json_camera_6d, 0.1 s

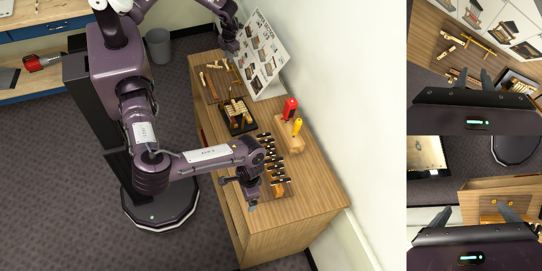R 151 209 1073, 4 55 84, -26 -80 54, 110. L 129 -400 1540, 5 55 83, 65 62 -45, 30. Base. Camera 1229, -4 -55 -83
{"right": {"position": [0.151, 0.209, 1.073], "rotation": [-0.964, 0.242, -0.112, -0.263, -0.800, 0.539], "gripper": 0.110}, "left": {"position": [0.129, -0.400, 1.540], "rotation": [0.763, -0.558, 0.327, 0.645, 0.621, -0.446], "gripper": 0.030}, "base": [0.000, 0.000, 0.000]}

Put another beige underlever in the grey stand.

{"right": {"position": [0.151, 0.209, 1.073], "rotation": [-0.964, 0.241, -0.111, -0.263, -0.801, 0.539], "gripper": 0.110}, "left": {"position": [0.123, -0.438, 1.571], "rotation": [0.896, -0.390, 0.212, 0.442, 0.737, -0.511], "gripper": 0.031}, "base": [0.000, 0.000, 0.000]}
